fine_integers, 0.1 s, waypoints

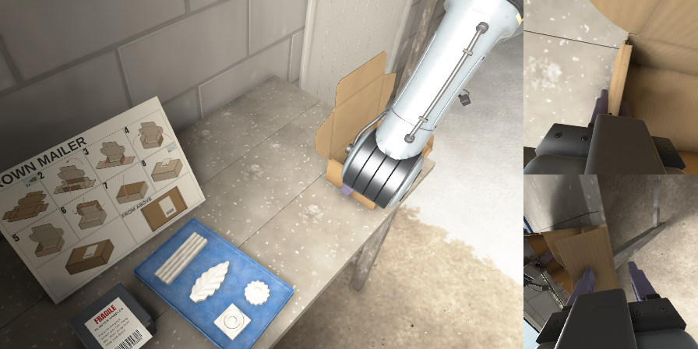R 208 -182 815, 0 66 -75, -1 -75 -66, 62. L 214 164 800, 34 2 -94, 0 -100 -2, 14. Base. Camera -89 857 1630, 45 -50 -74, -72 -69 3
20756,-18209,81513,-24162,78,2,6237,21404,16385,80046,-30769,42,-5402,1380,0,0,0

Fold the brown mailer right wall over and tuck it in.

20859,-13968,80513,-23545,70,-14,6246,21502,16367,79579,-30509,63,-5625,945,-4,-27,1
